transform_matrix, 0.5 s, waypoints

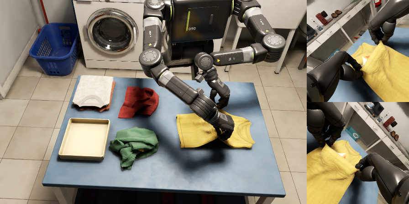R 600 -42 91, 0 1 -100, 2 100 1, 0, tips 13 45 124, 22 57 126, 3 52 128, -12 47 122, -27 49 109. L 460 -11 92, 14 -10 -99, -59 -81 0, 1, tips 17 -36 125, 22 -53 126, 7 -53 125, -13 -47 121, -28 -49 109. Base. Camera 1259 -447 1034, -67 13 -73, 17 99 2
right matrix: -1.000 0.021 0.001 0.600 0.021 1.000 0.005 -0.042 -0.001 0.005 -1.000 0.091; gripper: 0.000; thumb: 0.013 0.045 0.124; index: 0.022 0.057 0.126; middle: 0.003 0.052 0.128; ring: -0.012 0.047 0.122; little: -0.027 0.049 0.109
left matrix: 0.795 -0.591 0.140 0.460 -0.583 -0.807 -0.098 -0.011 0.170 -0.004 -0.985 0.092; gripper: 0.001; thumb: 0.017 -0.036 0.125; index: 0.022 -0.053 0.126; middle: 0.007 -0.053 0.125; ring: -0.013 -0.047 0.121; little: -0.028 -0.049 0.109
base: 0.000 0.000 0.000

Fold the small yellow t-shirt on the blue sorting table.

right matrix: -0.999 0.034 0.001 0.600 0.034 0.999 0.004 -0.042 -0.001 0.005 -1.000 0.151; thumb: 0.022 0.088 0.096; index: 0.019 0.030 0.113; middle: 0.005 0.034 0.118
left matrix: 0.789 -0.596 0.150 0.460 -0.592 -0.802 -0.074 -0.010 0.164 -0.030 -0.986 0.152; gripper: 0.000; thumb: 0.022 -0.084 0.096; index: 0.018 -0.023 0.111; middle: 0.005 -0.041 0.118; ring: -0.013 -0.046 0.121
